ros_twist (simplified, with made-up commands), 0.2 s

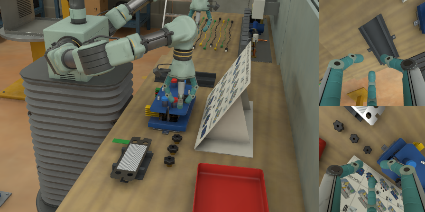R 512 -313 150, -1 -3 -100, -18 98 -2, 44, tips 0 -31 147, 26 15 146, -26 15 146. L 492 265 238, 0 0 -100, 0 -100 0, 44, tips 0 30 147, 26 -15 146, -26 -15 146. Base. Camera 684 -1395 692, -19 87 -46, 97 22 1

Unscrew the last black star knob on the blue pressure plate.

right_twist: {linear: {x: 0.000, y: 0.224, z: 0.001}, angular: {x: -0.08, y: -0.01, z: -1.92}}
right_gripper: {position: 0.044}
right_thumb: {thumb_x: 0.000, thumb_y: 0.000, thumb_z: 0.000}
right_index: {index_x: 0.000, index_y: 0.000, index_z: 0.000}
right_middle: {middle_x: 0.000, middle_y: 0.000, middle_z: 0.000}
left_twist: {linear: {x: 0.000, y: 0.000, z: 0.000}, angular: {x: 0.00, y: 0.00, z: 0.00}}
left_gripper: {position: 0.044}
left_thumb: {thumb_x: 0.000, thumb_y: 0.000, thumb_z: 0.000}
left_index: {index_x: 0.000, index_y: 0.000, index_z: 0.000}
left_middle: {middle_x: 0.000, middle_y: 0.000, middle_z: 0.000}
cmd_vel: {linear: {x: 0.000, y: 0.000}, angular: {z: 0.00}}
